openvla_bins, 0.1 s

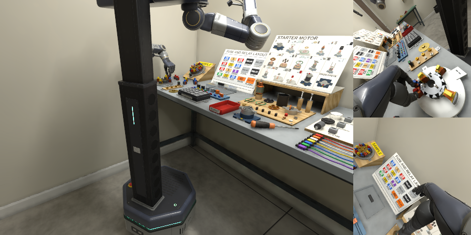R 414 -497 1190, 1 92 40, 50 -35 79, 96, tips 15 -12 123, 21 106 124, 4 106 125, -13 107 122, -28 104 102. L -65 -349 1641, 4 93 36, -62 -26 74, 5, tips 15 -32 125, 15 -61 126, 7 -42 69, -10 -41 60, -22 -40 55. Base. Camera 1267, -1 -91 -40

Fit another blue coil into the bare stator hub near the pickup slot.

128 128 128 128 128 128 255 128 128 128 128 128 128 128 128 128 128 128 128 128 128 128 131 122 124 129 115 122 30 128 128 128 128 128 128 128 129 128 128 128 128 128 128 128 128 128 128
